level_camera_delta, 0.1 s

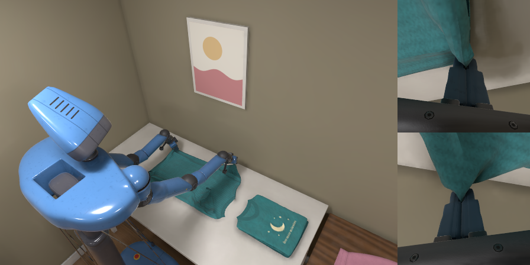R 143 1409 1348, 38 77 50, -91 22 35, 5. L -292 1447 1567, 23 92 31, -49 -17 85, 4. Base. Camera 2286, -5 64 77, 100 8 0

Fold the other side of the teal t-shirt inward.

R499497499499498500502 L499499499500503501496 B500500500
